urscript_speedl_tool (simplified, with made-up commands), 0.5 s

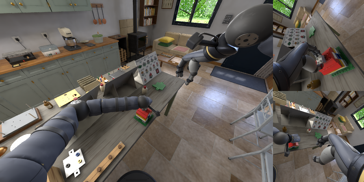R 205 229 328, 0 100 -1, -14 1 99, 43, tips 15 18 124, 24 76 126, 6 76 126, -10 40 66, -22 39 60. L 66 575 429, -22 96 17, -60 0 -80, 27, tips 14 -24 124, 24 -65 125, 6 -66 125, -10 -43 56, -22 -42 51. Base. Head 0 43. Camera 711, 0 68 73, 100 0 0

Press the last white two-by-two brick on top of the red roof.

right: speedl(in_tool([0.000, 0.000, 0.000, 0.00, 0.00, 0.00]), a=5)
right: rq_move(141)
right: set_thumb([0.000, 0.000, 0.000])
right: set_index([0.000, 0.000, 0.000])
right: set_middle([0.000, 0.000, 0.000])
right: set_ring([0.000, 0.000, 0.000])
right: set_little([0.000, 0.000, 0.000])
left: speedl(in_tool([-0.009, 0.003, -0.023, 0.00, 0.01, -0.01]), a=5)
left: rq_move(147)
left: set_thumb([0.001, 0.023, 0.002])
left: set_index([0.001, -0.022, 0.001])
left: set_middle([0.000, -0.020, 0.002])
left: set_ring([-0.001, 0.002, 0.008])
left: set_little([0.000, 0.001, 0.007])
set_base([0.000, 0.000, 0.000])
set_head([0.00, 0.00])
